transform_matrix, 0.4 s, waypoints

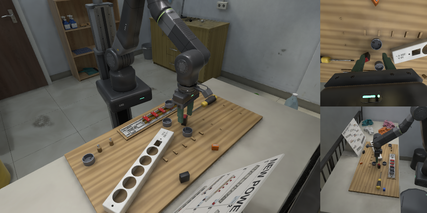R 553 71 91, -1 -1 -100, 30 -95 0, 52. Base. Camera 1012 -306 556, -71 41 -58, 52 86 -3
matrix: 0.954 0.299 -0.005 0.553 0.299 -0.954 -0.006 0.071 -0.007 0.004 -1.000 0.091; gripper: 0.052
base: 0.000 0.000 0.000

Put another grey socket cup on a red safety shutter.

matrix: 0.995 -0.100 0.002 0.581 -0.100 -0.995 -0.006 0.066 0.003 0.006 -1.000 0.058
